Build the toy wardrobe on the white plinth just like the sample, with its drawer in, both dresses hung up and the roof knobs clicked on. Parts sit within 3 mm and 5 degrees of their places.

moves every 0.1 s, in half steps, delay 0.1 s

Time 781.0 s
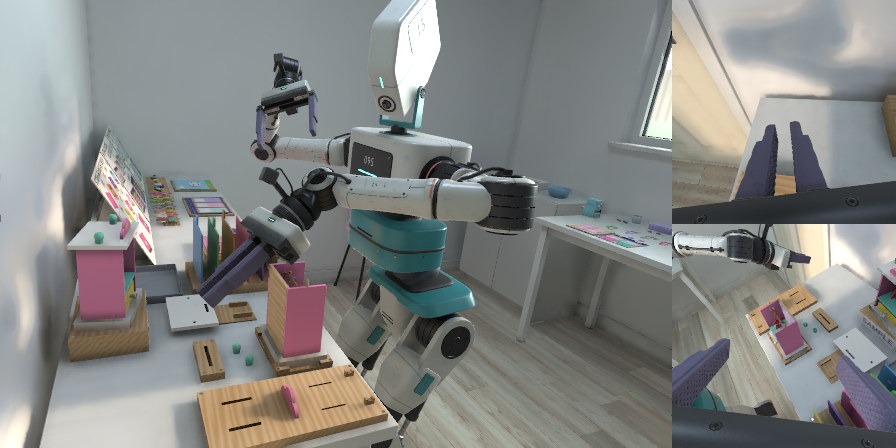C516 R476530536512564424408535516128e450548628 L459581414437561452439500579016e572533421

hold
hold
hold
L497498503499502502500
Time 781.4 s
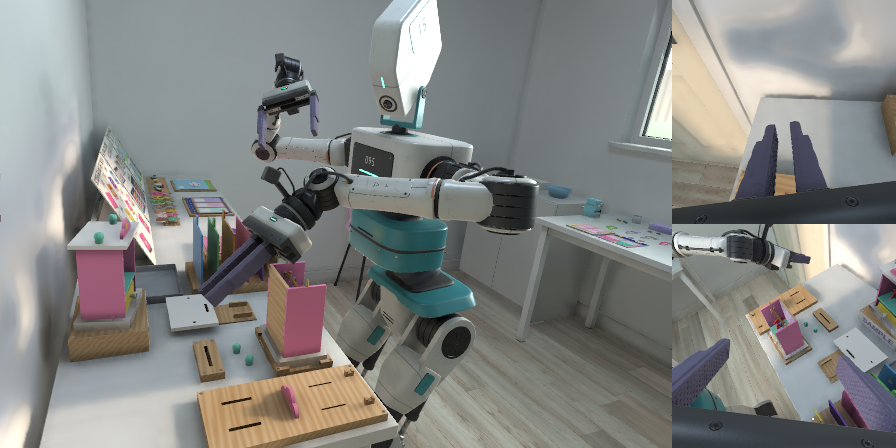C516 R476530536511564424408535516128e451548628 L460580414437561452439500579016e572533421

L487494515495512506500
L477486533491522513500
L464476551489534522500
L453466563486544528540
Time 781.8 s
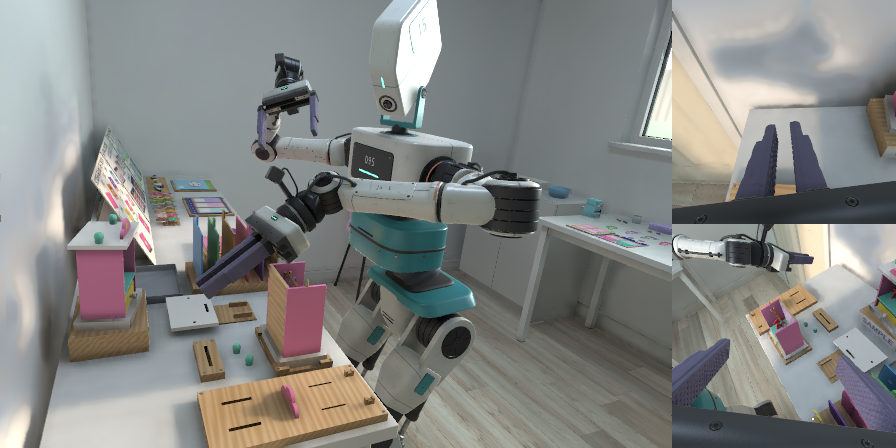C516 R476530536511564424408535516128e451547628 L457579418430556455446500584016e574534421

L449460570488550532540
L448456577491552532540
L449458583495554530540
L449462588498556527540
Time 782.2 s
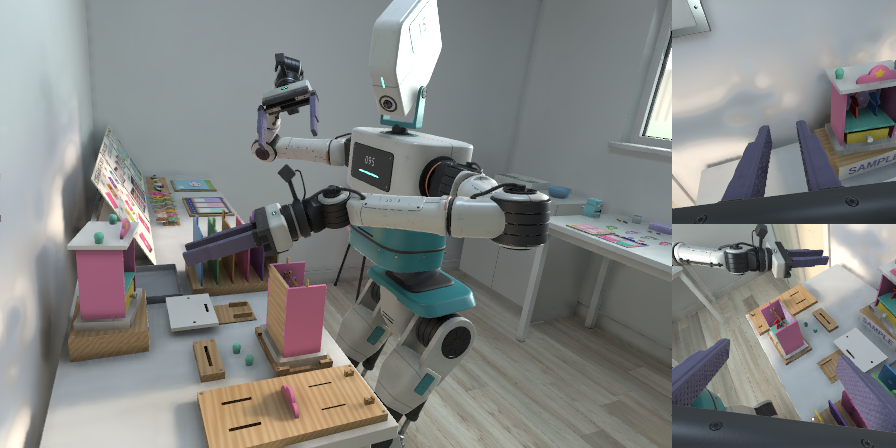C516 R476530536511564424408535516128e451548628 L445569435407532485484500599042e578538420

L451478595500558521540
L453498599502556515540
L460524598502556507536
L468550591500554500500
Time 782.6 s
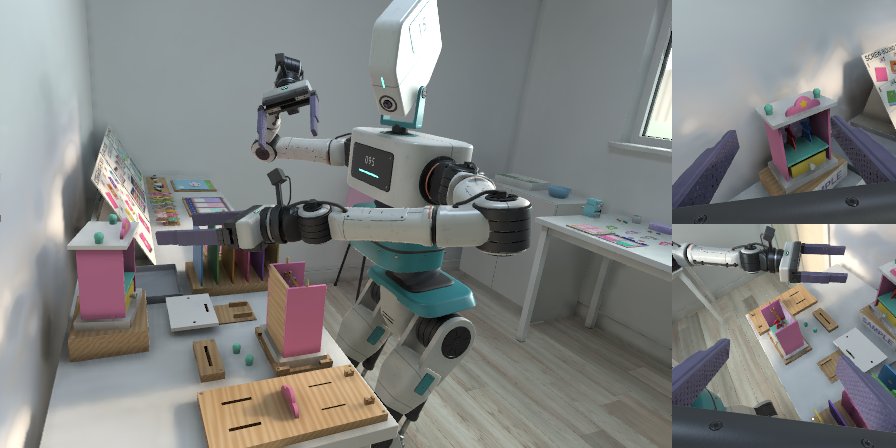C516 R476530536511564424408535516128e451547628 L434567456405519526526500597122e572541420

L478568582495552493500
L486586573490550484500
L494594564483546477500
L499600555477544475500
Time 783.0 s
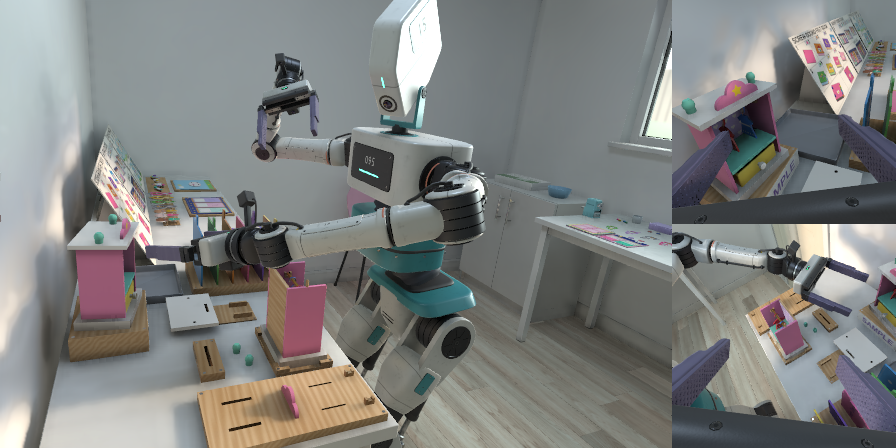C516 R476530536511564424408535516128e451547628 L430583474424528559561500579128e554540424

L503602548471542472500
L505600539465540470500
L506594532460536473500e413492562
L507588525462532477500e430510558
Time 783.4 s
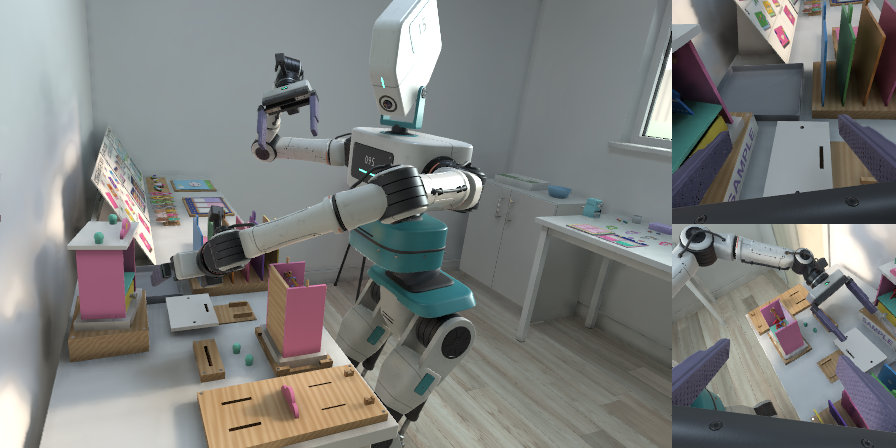C516 R476530536511564424408535516128e451547628 L431605483454556569583500555128e533536435

L507570517470524482500e449514549
L504546511478516489500e464512535
L502522507487508494500
hold
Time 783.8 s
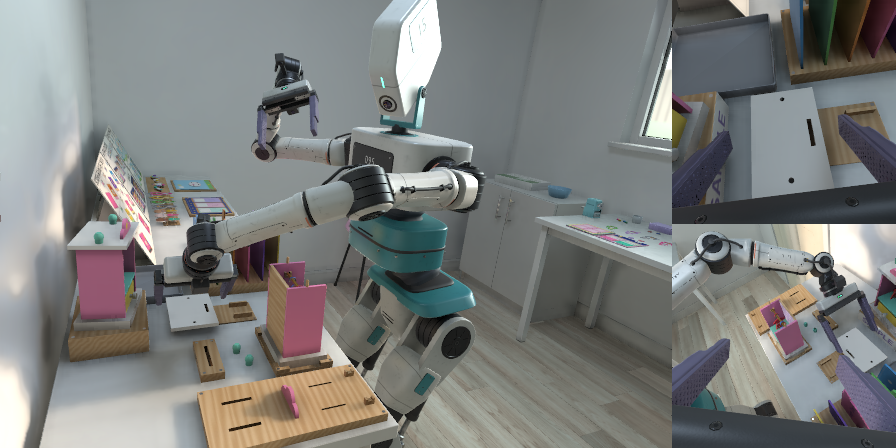C516 R476530536511564424408535516128e451547628 L432618487473574562591500541128e520539445

hold
hold
L496518505
L492536509
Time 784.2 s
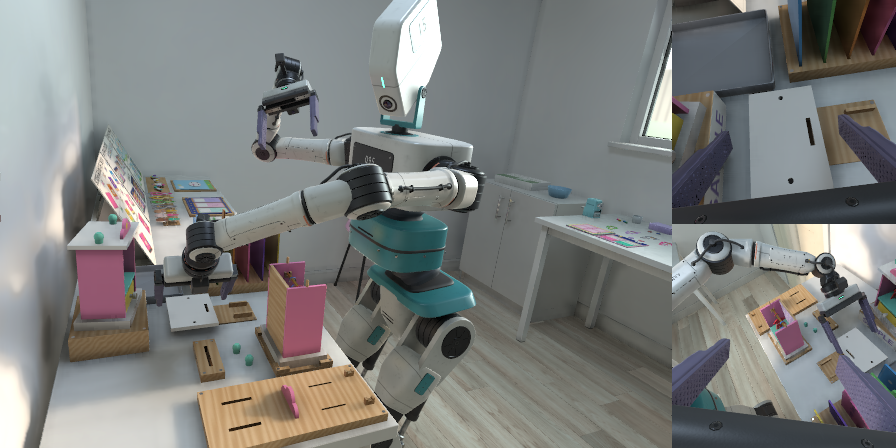C516 R476530536511564424408535516128e451547628 L432619487473574561591500541128e519539446

L492538512
L494532510
L496526510502498501500
L495522509
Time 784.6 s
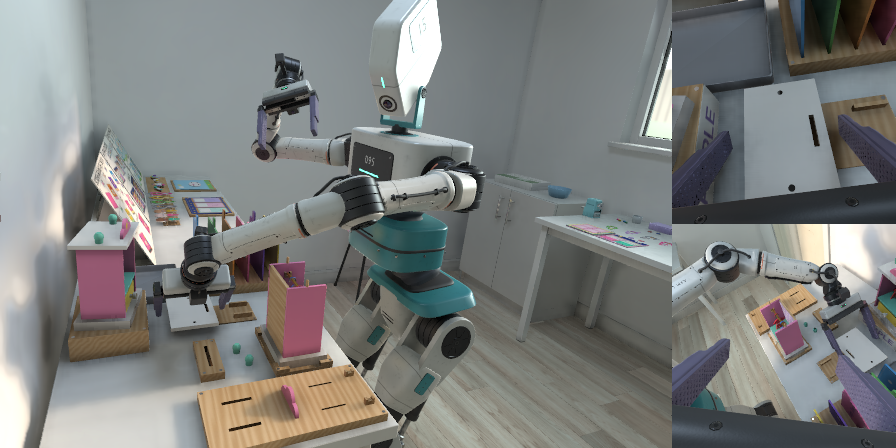C516 R476530536511564424408535516128e451547628 L431627490473574561591500541128e517545449

L498514506
hold
hold
L501500498500500500460
L500500500500500500460
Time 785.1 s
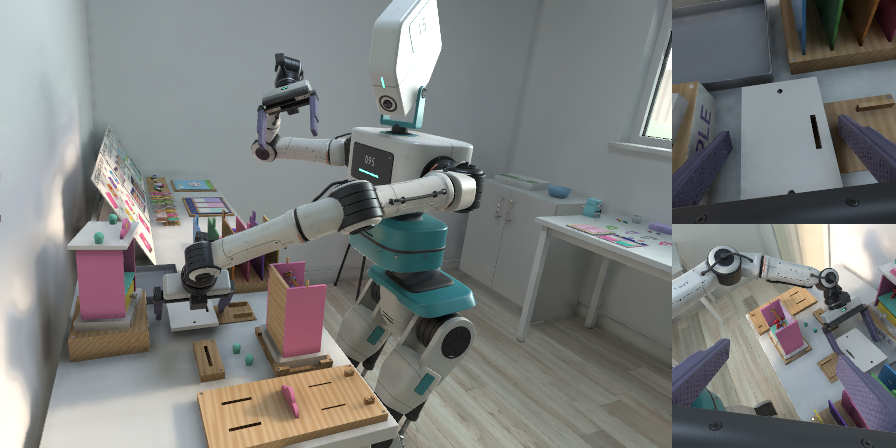C516 R476530536511564424408535516128e451547628 L430629491472574561591500541128e517547449

L500500500500500500460
hold
L500500500500500500472
hold
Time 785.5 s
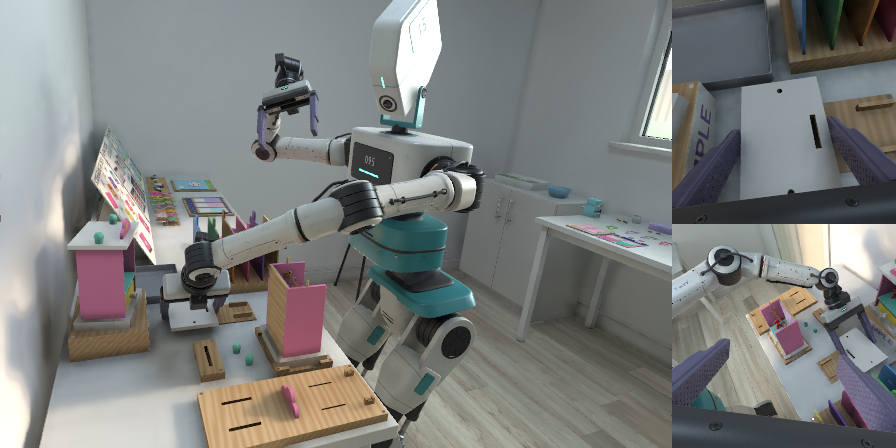C516 R476530536511564424408535516128e451547628 L430629491472574561591500541099e517547449

hold
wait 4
L500482500
L501464496
L509452481
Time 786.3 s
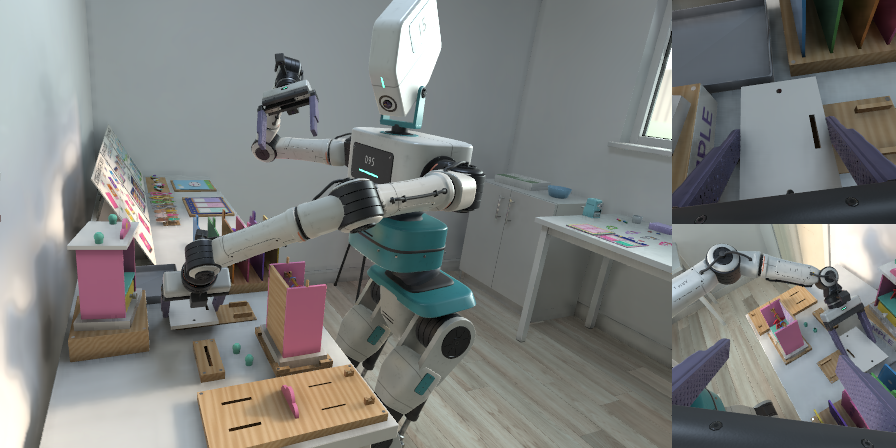C516 R476530536511564424408535516128e451547628 L430627490472574561591500541099e517546449

L519450463
L530444444
L541438432
L546434429
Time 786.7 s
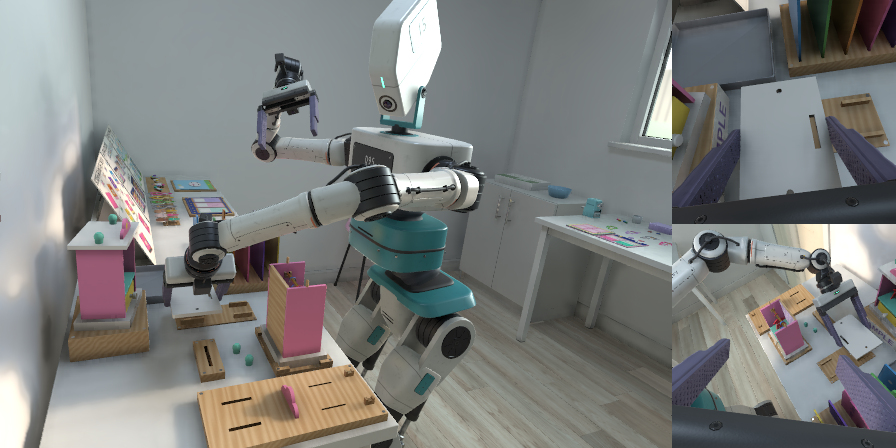C516 R476530536511564424408535516128e451548628 L435615481472574561591500541099e523538443

L551434430
L555434434
L558434437
L563434441
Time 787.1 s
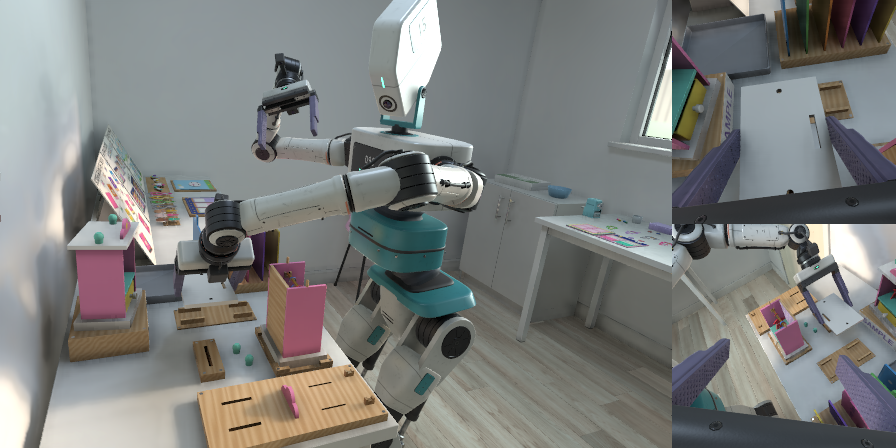C516 R476530536511564424408535516128e451548628 L447600466472574561591501541099e536530433

L566436446e569482470
L568438450
L564442455
L550454467
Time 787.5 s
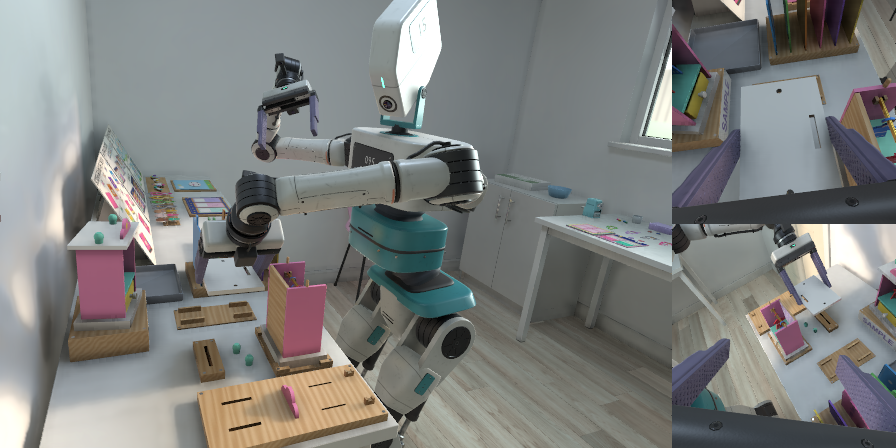C516 R476530536511564424408535516128e451548628 L461586454472574561591501542099e551525427

L536470481
L519484490
hold
hold
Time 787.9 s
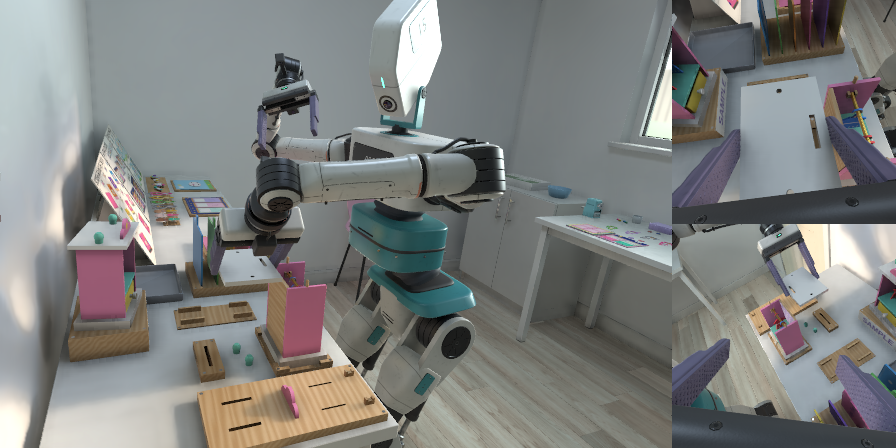C516 R476530536511564424408535516128e451548628 L468581450472574561591500541099e559523425

hold
L514502512
L531502525
L548502534
